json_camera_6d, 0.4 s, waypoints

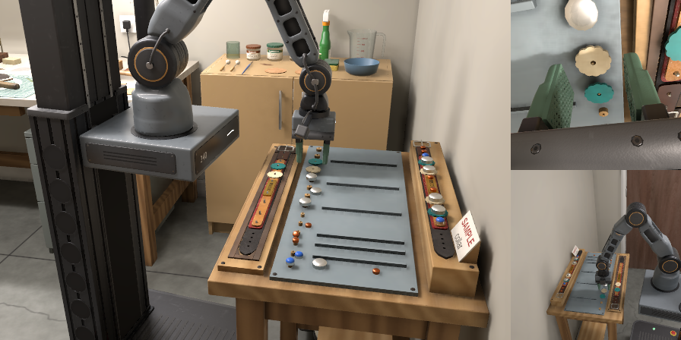R 134 -33 1264, 0 91 41, -99 -6 15, 48. Base. Camera 528, -1 -91 -41
{"arm": {"position": [0.134, -0.033, 1.264], "rotation": [-0.165, 0.401, -0.901, -0.986, -0.063, 0.152], "gripper": 0.048}, "base": [0.000, 0.000, 0.000]}

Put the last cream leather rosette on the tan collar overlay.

{"arm": {"position": [0.137, -0.010, 1.276], "rotation": [-0.163, 0.407, -0.899, -0.987, -0.060, 0.152], "gripper": 0.048}, "base": [0.000, 0.000, 0.000]}
